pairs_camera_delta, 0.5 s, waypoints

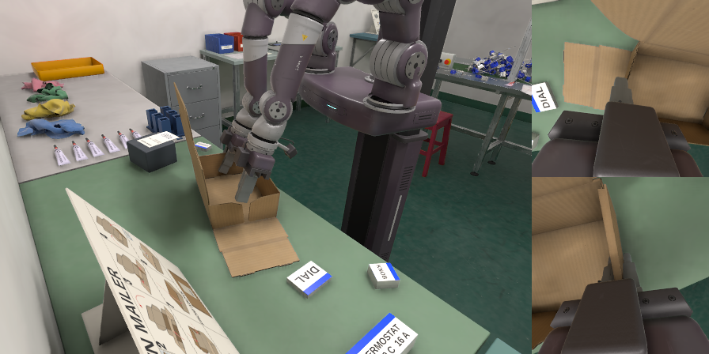R -134 -30 1044, -46 83 31, -33 -49 81, 13. L -56 46 788, -34 88 34, -33 -45 83, 0. Base. Camera 545, 2 -86 -51

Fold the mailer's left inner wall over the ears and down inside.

R: position x=-46 y=-14 z=+23 rotation rx=-0.6 ry=+0.7 rz=+0.6 grip=-5 | L: position x=-15 y=+53 z=-33 rotation rx=+3.8 ry=+3.3 rz=-9.9 | base forward=+0 left=+0 turn_left=+0.0
